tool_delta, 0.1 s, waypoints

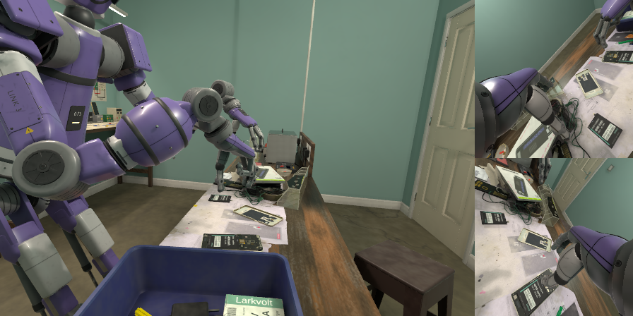R 2 191 614, 0 100 1, 80 -1 60, 65, tips 15 7 124, 24 87 126, 6 88 125, -10 40 66. L 27 137 890, 0 100 1, -87 0 49, 96, tips 15 12 123, 21 -106 124, 4 -106 125, -13 -107 122. Base. Camera 329, 1 20 98, 100 -5 0

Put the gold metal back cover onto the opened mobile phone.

R544554517500500494501t500499500i500500500m500501500r500500500 L499500500500500500500 B500500500
